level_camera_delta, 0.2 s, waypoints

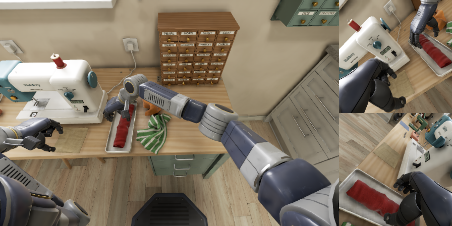R -231 585 373, 0 100 0, -100 0 4, 64, tips 15 7 124, 21 87 125, 4 87 125, -13 87 121, -28 89 109. L -397 485 223, 0 100 0, -1 0 -100, 32, tips 15 -14 125, 15 -79 126, 6 -43 74, -10 -41 66, -22 -39 59. Base. Head 0 55. Camera 904, 0 82 57, 100 0 0

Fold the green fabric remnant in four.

R500500499500500500501t500500500i500500500m500500500r500500500l500499500 L500500500500500500501t500500500i500500500m500500500r500500500l500500500 B500500500
